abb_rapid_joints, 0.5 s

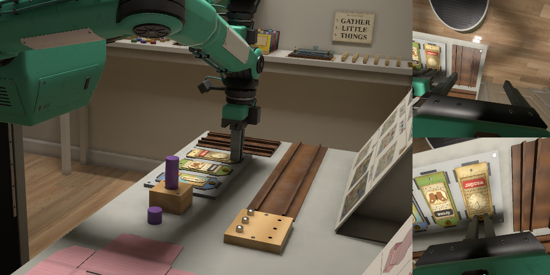R joints 104 4 -113 93 -77 69 -96, 522 82 18, 0 -1 -100, 1 100 -1, 13. L joints 104 64 -88 125 103 -98 61, 452 290 166, 0 0 -100, 1 100 0, 110. Torso joints 519. Base. Camera 814 -1004 393, -31 91 -29, 94 33 5
T_ROB_R: MoveAbsJ [103.6,3.9,-112.7,92.9,-76.9,68.6,-95.7], vmax, fine, tool0;
T_ROB_R: g_MoveTo 12.5;
T_ROB_L: MoveAbsJ [103.5,64.1,-88.2,124.8,102.5,-98.0,61.1], vmax, fine, tool0;
T_ROB_L: g_MoveTo 110.0;
Set_torso [519.2];
Set_base [0.0,0.0,0.0];

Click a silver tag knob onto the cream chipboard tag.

T_ROB_R: MoveAbsJ [104.0,4.1,-112.2,93.0,-76.4,69.2,-95.9], vmax, fine, tool0;
T_ROB_R: g_MoveTo 27.5;
Set_base [0.1,0.0,0.0];
